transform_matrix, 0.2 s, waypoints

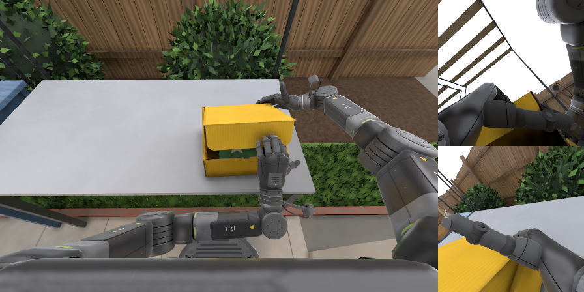R 588 -181 127, -37 82 -44, 93 33 -16, 78, tips 123 5 34, 21 98 125, 3 98 124, -14 98 122, -30 96 106. L 373 -160 224, 100 -3 -8, -8 0 -100, 51, tips 98 15 86, 22 -49 125, 4 -53 126, -12 -51 121, -28 -49 109. Base. Head 0 54. Camera 72 -2 632, 57 0 -82, 0 -100 0
right matrix: -0.017 0.930 -0.367 0.588 0.469 0.332 0.819 -0.181 0.883 -0.158 -0.442 0.127; gripper: 0.078; thumb: 0.123 0.005 0.034; index: 0.021 0.098 0.125; middle: 0.003 0.098 0.124; ring: -0.014 0.098 0.122; little: -0.030 0.096 0.106
left matrix: -0.027 -0.075 0.997 0.373 -1.000 -0.002 -0.027 -0.160 0.004 -0.997 -0.075 0.224; gripper: 0.051; thumb: 0.098 0.015 0.086; index: 0.022 -0.049 0.125; middle: 0.004 -0.053 0.126; ring: -0.012 -0.051 0.121; little: -0.028 -0.049 0.109
base: 0.000 0.000 0.000
head: 0.001 0.949

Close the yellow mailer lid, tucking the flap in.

right matrix: -0.014 0.929 -0.370 0.587 0.469 0.333 0.818 -0.181 0.883 -0.162 -0.440 0.126; gripper: 0.061; thumb: 0.122 0.005 0.034; index: 0.020 0.090 0.127; middle: 0.008 0.092 0.127; ring: -0.010 0.093 0.122; little: -0.031 0.094 0.108
left matrix: -0.009 -0.123 0.992 0.377 -1.000 -0.008 -0.010 -0.160 0.009 -0.992 -0.123 0.216; thumb: 0.098 0.015 0.085; middle: 0.005 -0.051 0.125; ring: -0.012 -0.050 0.121; little: -0.027 -0.049 0.109
head: 0.002 0.948
